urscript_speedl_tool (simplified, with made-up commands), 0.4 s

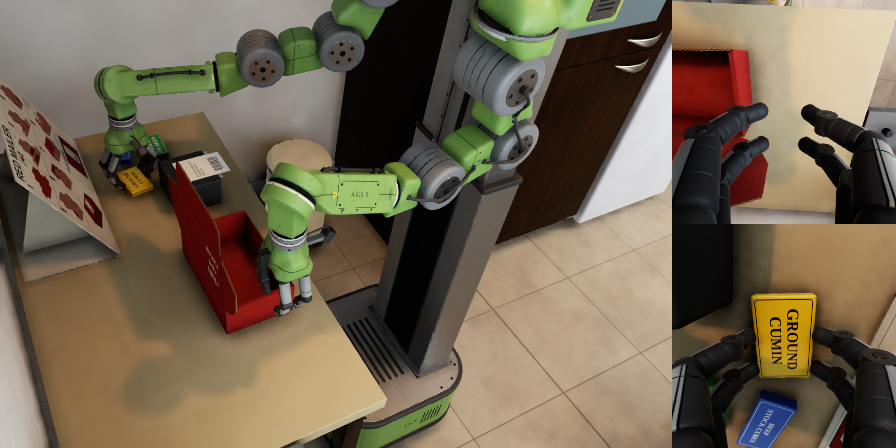R -380 1039 1168, 0 100 0, -76 0 -65, 49, tips 19 -32 146, 18 33 146, -18 33 146, -18 -33 146. L 0 887 713, -2 100 3, 49 3 -87, 30, tips 18 23 146, 18 -23 147, -18 -22 146, -18 23 147. Base. Camera 1062, 8 70 71, 99 -11 0

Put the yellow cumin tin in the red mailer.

right: speedl(in_tool([0.049, -0.010, -0.197, 0.00, 0.00, -0.30]), a=5)
right: rq_move(185)
right: set_thumb([0.000, 0.000, 0.000])
right: set_index([0.000, 0.000, 0.000])
right: set_middle([0.000, 0.000, 0.000])
right: set_ring([0.000, 0.000, 0.000])
left: speedl(in_tool([-0.001, -0.001, 0.000, 0.00, 0.00, 0.00]), a=5)
left: rq_move(195)
left: set_thumb([0.000, 0.000, 0.000])
left: set_index([0.000, 0.000, 0.000])
left: set_middle([0.000, 0.000, 0.000])
left: set_ring([0.000, 0.000, 0.000])
set_base([0.000, 0.000, 0.000])
